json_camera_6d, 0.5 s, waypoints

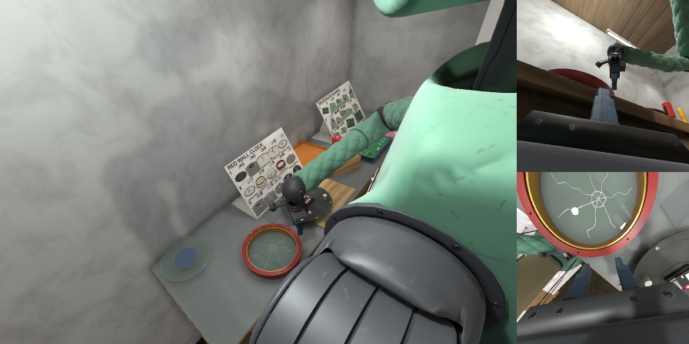R 158 224 972, 16 78 60, -26 -55 79, 44. L 196 407 953, -39 -90 -18, 84 -43 34, 0. Base. Camera 888, -16 -78 -60
{"right": {"position": [0.158, 0.224, 0.972], "rotation": [-0.954, 0.278, -0.114, -0.256, -0.554, 0.792], "gripper": 0.044}, "left": {"position": [0.196, 0.407, 0.953], "rotation": [0.380, 0.020, -0.925, 0.840, -0.426, 0.336], "gripper": 0.000}, "base": [0.000, 0.000, 0.000]}

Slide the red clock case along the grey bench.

{"right": {"position": [0.131, 0.323, 0.909], "rotation": [-0.678, 0.527, -0.512, -0.718, -0.325, 0.616], "gripper": 0.044}, "left": {"position": [0.196, 0.407, 0.953], "rotation": [0.380, 0.020, -0.925, 0.840, -0.426, 0.336], "gripper": 0.000}, "base": [0.000, 0.000, 0.000]}
